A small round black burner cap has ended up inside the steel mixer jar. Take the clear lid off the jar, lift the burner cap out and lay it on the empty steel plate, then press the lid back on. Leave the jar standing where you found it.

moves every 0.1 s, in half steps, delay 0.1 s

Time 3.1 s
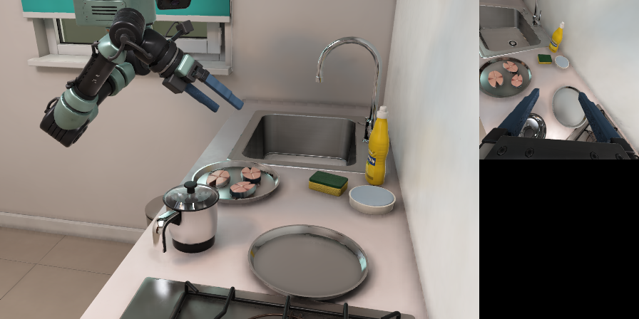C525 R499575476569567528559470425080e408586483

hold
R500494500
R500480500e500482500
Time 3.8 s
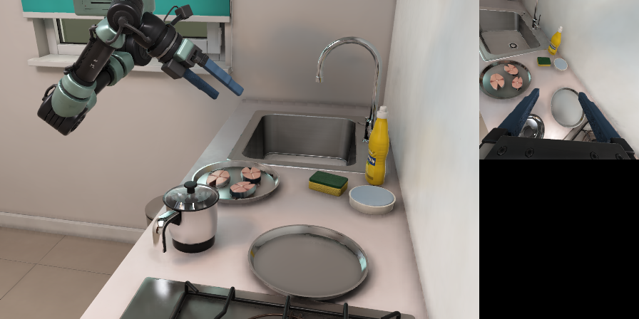C525 R499565476569567528559470425080e409577483

R500464500e498462501
R500480500e498476504
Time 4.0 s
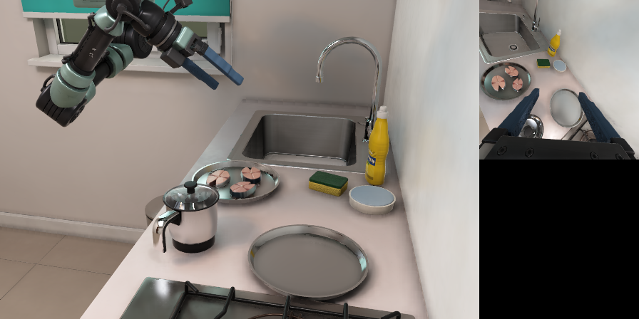C525 R499561476569567528559470425080e409574483

hold
hold
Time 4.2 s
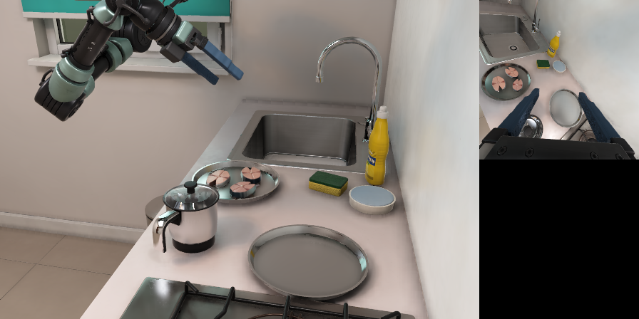C525 R499560476569567528559470425080e408571483

hold
hold
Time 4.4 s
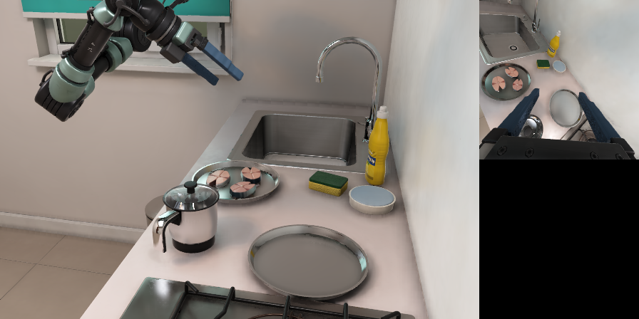C525 R499560476569567528559470425080e408571483

R498500501500502500460
R492510496507508500460
R483520490514514499460
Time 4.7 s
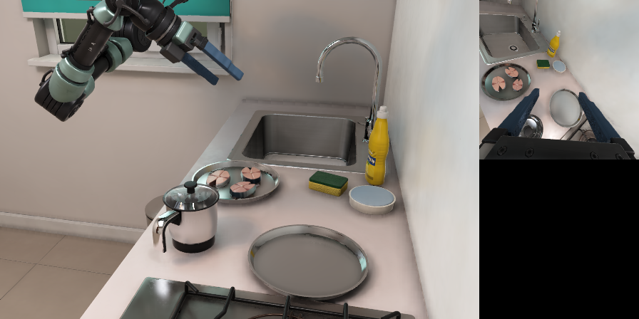C525 R499560476569567527558470424069e408573484

R473528488519520498468
R470532487522524499500
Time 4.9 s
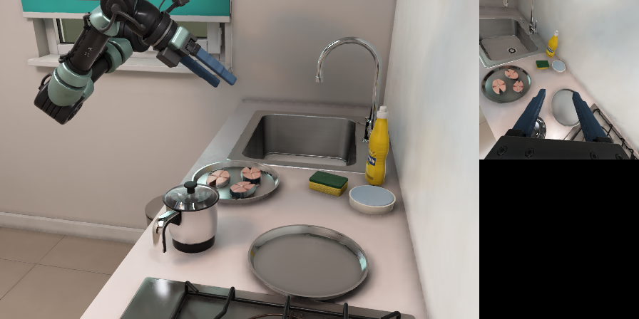C525 R496563475571565527553475419040e405577487

R469534486524526499500
R468534484524526499500
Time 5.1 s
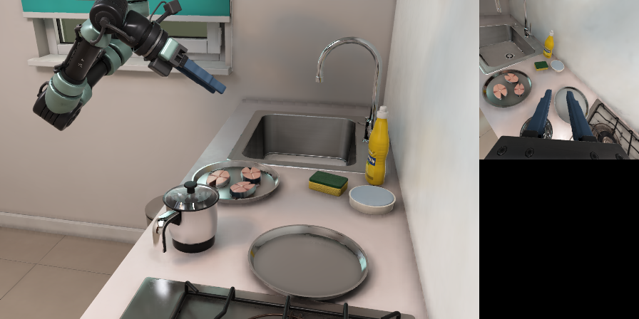C525 R493567474574562525544482412030e402582491

R468536484524526499500
R470536483524526499500
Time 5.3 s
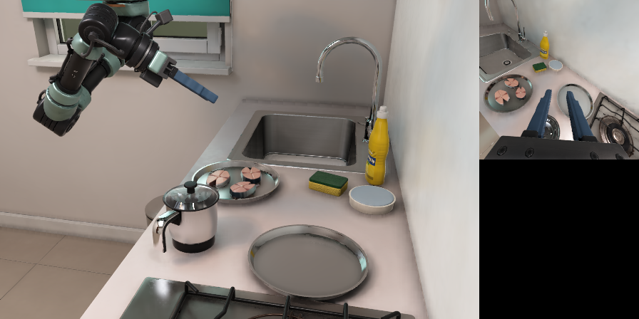C525 R489571472577559523535491407030e400587495

R470534483524526499500e478532534
R468534484524526502500
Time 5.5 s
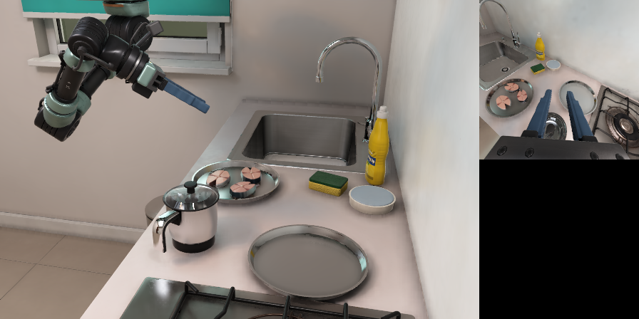C525 R487574470579557521528498404030e399589497

R468536484524526502500
R468536484524526499500
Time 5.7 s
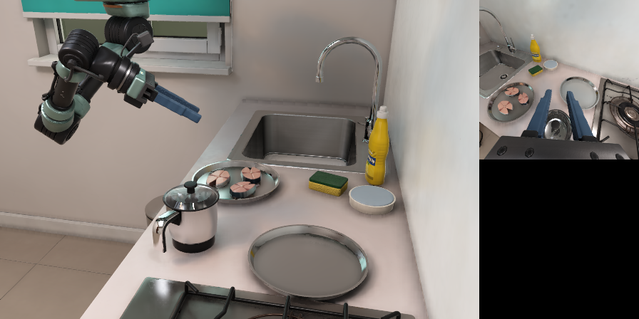C525 R482579468582555518515509402030e396595503

R468536484524526499500
R468536484524526499500
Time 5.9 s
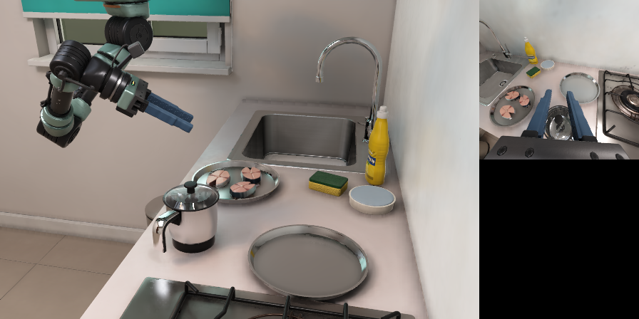C525 R478583466584552514505519402030e395598508

R467536482523526500500
R468534484523526500500
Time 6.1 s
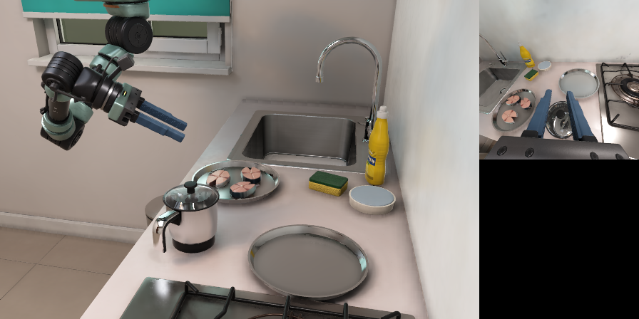C525 R475587464586551511495528404030e395602512

R474530485524526499500
R480524487524526499500
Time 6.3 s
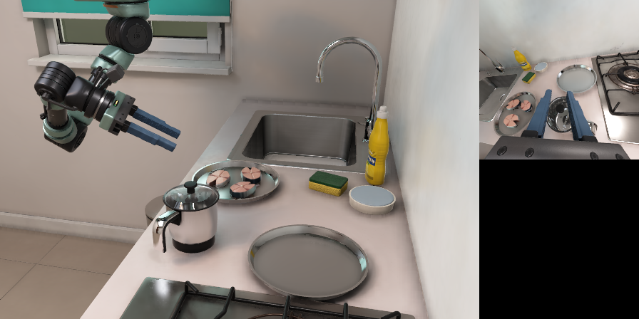C525 R471590463587550507486537408030e395605516

R484518489523526500500
R488512491522524499500e490504523
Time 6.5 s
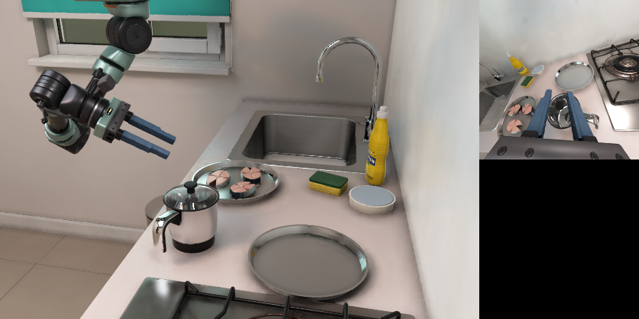C525 R470592462587549503479543412030e396606517

R492506493517520500500e434466519
R496502495513514500500e382416516
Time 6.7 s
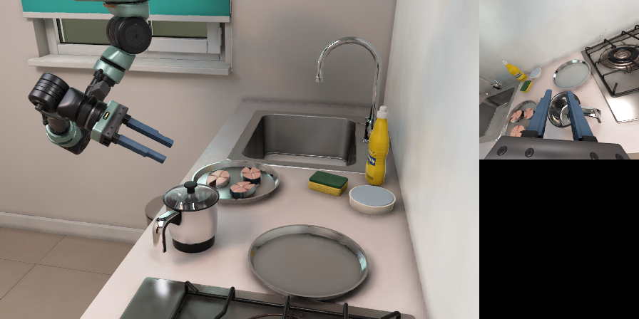C525 R469594460588548498470552420030e390604521

R492508499513512500500e375384516
R488514497513514500500e409396515
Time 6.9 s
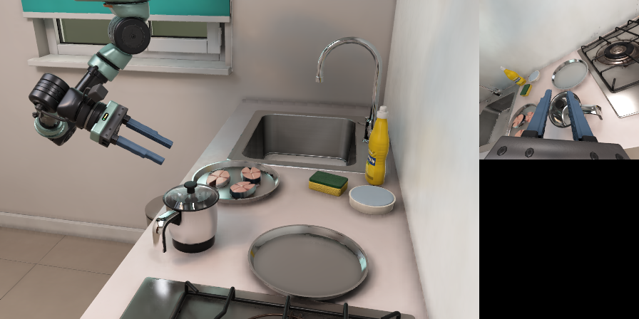C525 R468594460587549497467555423030e382598522

R477536490514516499500e454448522
R464562482516516498500e486500531
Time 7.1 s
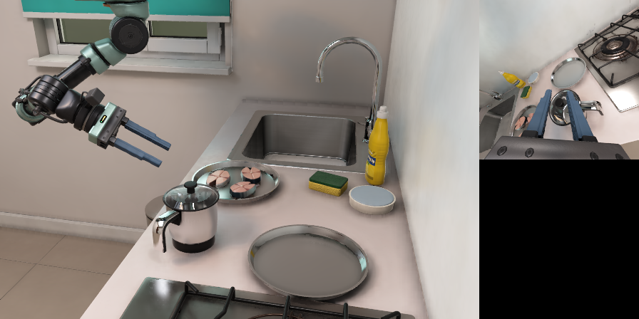C525 R467596460587549495463558428030e372586524

R464564482514516499500e500520530
R480552490513514500500e502518523
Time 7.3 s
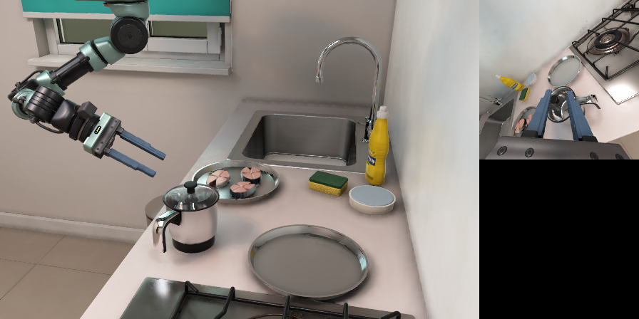C525 R462604457587549491458564436030e370587528

R492532496508510501500e501510512
R499512498503504500500e501504504
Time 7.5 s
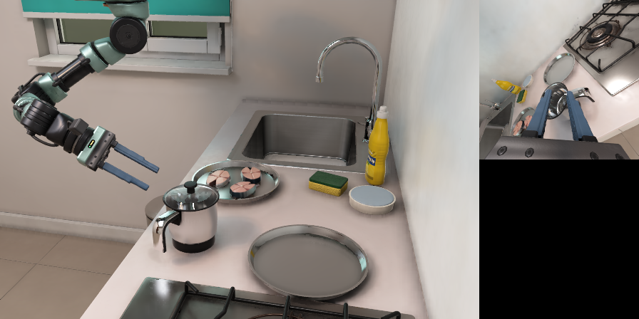C525 R460609457586549489455567441030e371588530

hold
hold
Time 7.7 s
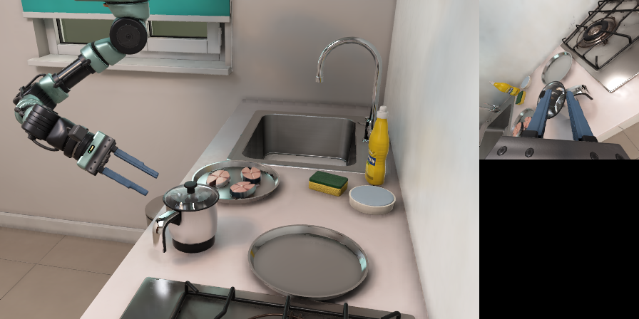C525 R460610456586549489454567442030e371589530

R497522500501496494500
R496546501503490488500
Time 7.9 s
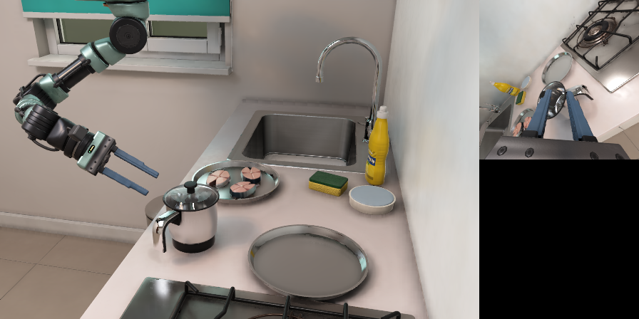C525 R460610456586549489454567442030e371588530

R496564501505488484500
R497570500505486484500
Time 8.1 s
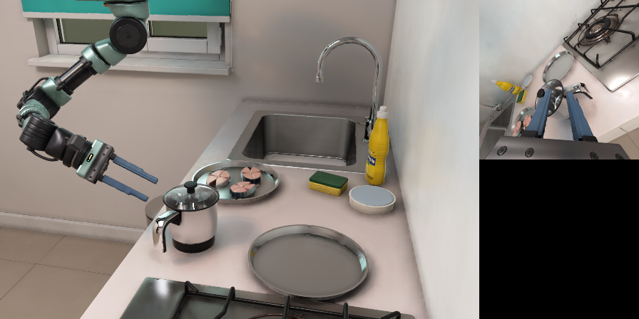C525 R459617456590543494461571441030e375595530

R503558498504488485500
R509540496503492490500
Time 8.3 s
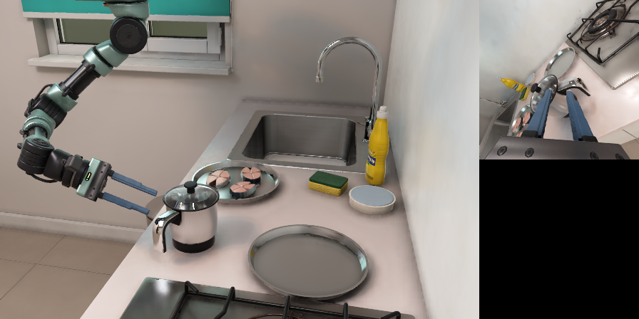C525 R459624456593537499470574441030e379598529

R514522492
R517508490500500500500
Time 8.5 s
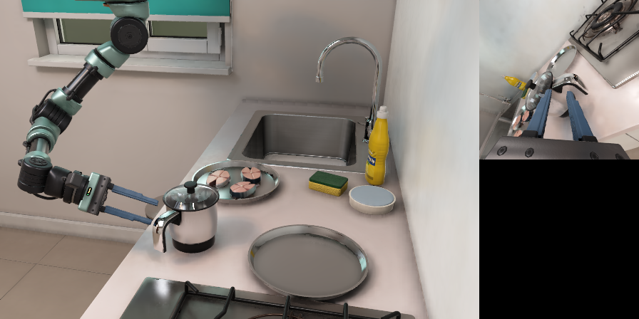C525 R461628456594534502473576441030e381599527

R518500494
R518500497
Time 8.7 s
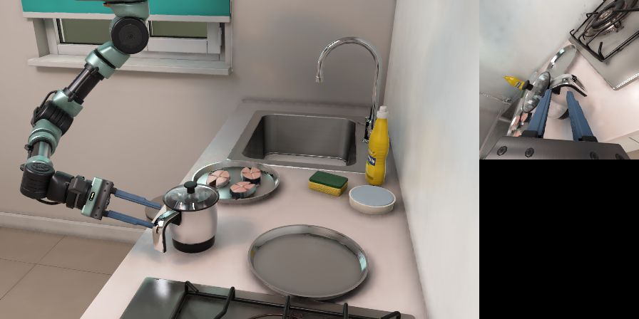C525 R463628455594534502473576440030e382600526

hold
R503498500
